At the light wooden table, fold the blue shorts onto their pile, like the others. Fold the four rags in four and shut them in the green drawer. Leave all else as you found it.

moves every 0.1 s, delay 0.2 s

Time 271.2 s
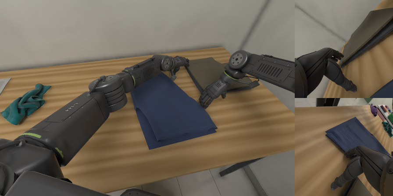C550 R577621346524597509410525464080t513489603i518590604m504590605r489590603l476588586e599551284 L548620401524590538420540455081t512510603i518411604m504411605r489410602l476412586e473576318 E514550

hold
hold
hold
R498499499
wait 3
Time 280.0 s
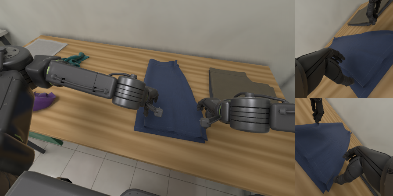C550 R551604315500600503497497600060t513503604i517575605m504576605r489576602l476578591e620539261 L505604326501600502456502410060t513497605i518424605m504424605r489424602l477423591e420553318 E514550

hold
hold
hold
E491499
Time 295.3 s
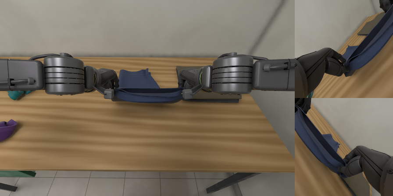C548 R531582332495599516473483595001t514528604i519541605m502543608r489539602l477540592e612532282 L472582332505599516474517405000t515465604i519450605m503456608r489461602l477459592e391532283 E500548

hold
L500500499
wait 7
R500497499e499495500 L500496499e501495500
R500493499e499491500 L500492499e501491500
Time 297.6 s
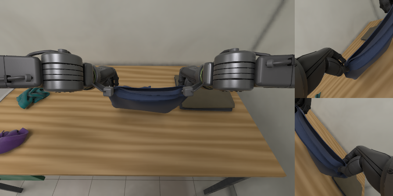C548 R531580332495599516473483595001t514528604i519541605m502543608r489539602l477540592e612531281 L473580332505598517474517405000t515465604i519450605m503456608r489461602l477459592e391531282 E500548

R500473499e500475501 L499474499e500475500
R500473499e500474500 L500473499e500474501
R500473499e500474500 L500473499e501474501
R500475498e500475500 L500474498e501475501
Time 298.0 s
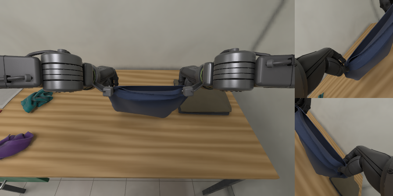C548 R531580332495599516473483595001t514528604i519541605m502543608r489539602l477540592e612531281 L472580333505598517474517405000t515465604i519450605m503456608r489461602l477459592e391531282 E500548

R500474498e500475500 L500474498e500475500
R500474498e500476500 L500474498e500476500
R500476499e500477501 L500476499e500477501
R500476499e500476501 L500475499e500476501
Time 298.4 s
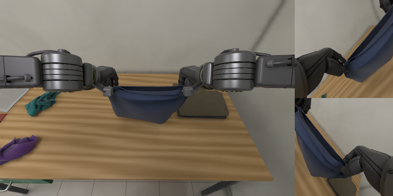C548 R531580332495599516473483595001t514528604i519541605m502543608r489539602l477540592e612531281 L472580332505598517474517405000t515465604i519450605m503456608r489461602l477459592e391531282 E500548

R500475499e500475501 L500474499e500475501
R500473498e500474500 L500473498e500474500
R500474498e500475500 L500475498e500475500
R500475498e500476500 L500475498e500476500
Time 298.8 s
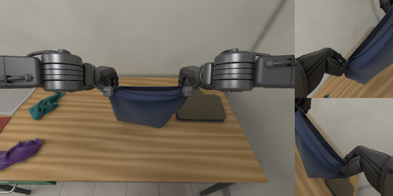C548 R531580332495599516473483595001t514528604i519541605m502543608r489539602l477540592e612531281 L472580332505598517474517405000t515465604i519450605m503456608r489461602l477459592e391531282 E500548

R500476499e500477500 L500475499e500477501
R500476499e500477501 L500475499e500477501
R500474499e500475500 L500474499e500475501
R500474499e500475500 L500475499e500475501
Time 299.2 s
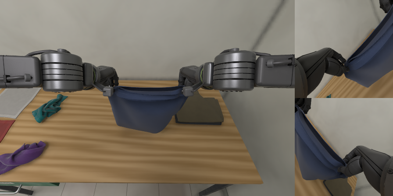C548 R531580332495599516473483595001t514528604i519542605m502543608r489539602l477540592e612531281 L472580332505598517474517405000t515465604i519450605m503456608r489461602l477459592e391531282 E500548

R500475498e500476500 L500475498e500475500
R500476498e500477500 L500476498e500477500
R500477498e500478500 L500477498e500478500
R500480499e500480501 L500480499e500480501
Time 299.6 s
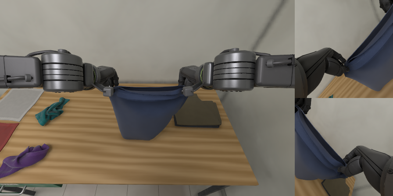C548 R531580332495599516473483595001t514529604i519542605m502543608r489539602l477540592e612531281 L472580332505598517474517405000t515465604i519450605m503456608r489461602l477459592e391531282 E500548

R500484499e500482502 L500484499e500482502
R500490499e500487502 L500489499e500487502
hold
hold
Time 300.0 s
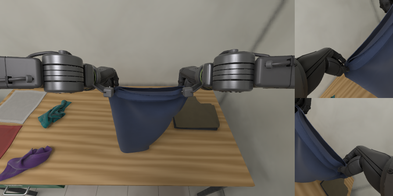C548 R531581332495599516473483595001t514529604i519542605m502543608r489539602l477540592e612531281 L473582333505598517474517405000t515465604i519450605m503456608r489461602l477459592e391532282 E500548

hold
hold
hold
hold
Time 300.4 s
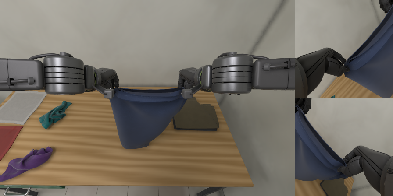C548 R531582332495599516473483595001t514529604i519542605m502543608r489539602l477540592e612532281 L473582332505598517474517405000t515465604i519450605m503456608r489461602l477459592e391532282 E500548

B499500494
B498499482
B496498466
B494497451
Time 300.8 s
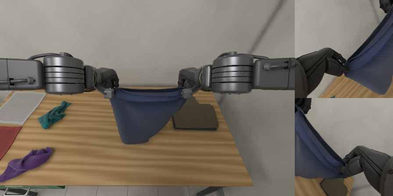C548 R531582332495599516473483595001t514529604i519542605m502543608r489539602l477540592e612531281 L473582332505598517474517405000t515465604i519450605m503456608r489461602l477459592e392532282 E500548

B492496439
B491496431
B490496427
B490496426
